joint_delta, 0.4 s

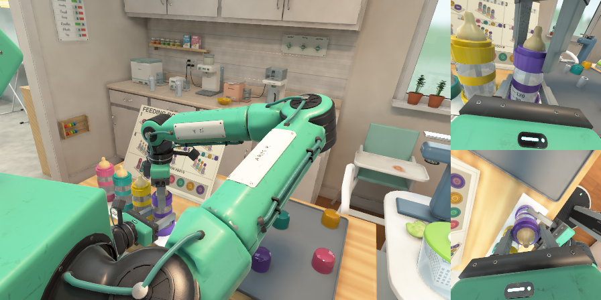R joints 112 29 -109 113 -74 75 -32, 500 -82 125, -1 0 -100, -94 -34 1, 57. L joints 39 19 -80 123 145 71 70, 504 -83 65, 91 -40 -10, -41 -91 -1, 54. Torso joints 617. Base. Camera -109 -344 585, 90 13 -42, 17 -98 6

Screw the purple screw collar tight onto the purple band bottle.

R535484456497525466971490 L500500500500501501498490 B500500500
